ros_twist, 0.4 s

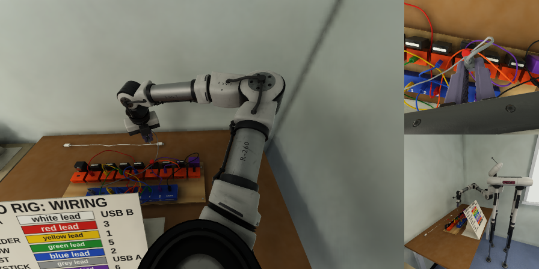R 692 203 1007, 12 5 -99, 41 -91 0, 11. Base. Camera 250 -3 1482, 69 -3 -72, -4 -100 0

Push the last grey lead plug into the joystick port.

twist: {linear: {x: -0.084, y: 0.007, z: -0.020}, angular: {x: 0.17, y: -0.26, z: 0.62}}
gripper: {position: 0.000}
cmd_vel: {linear: {x: 0.000, y: 0.000}, angular: {z: 0.000}}
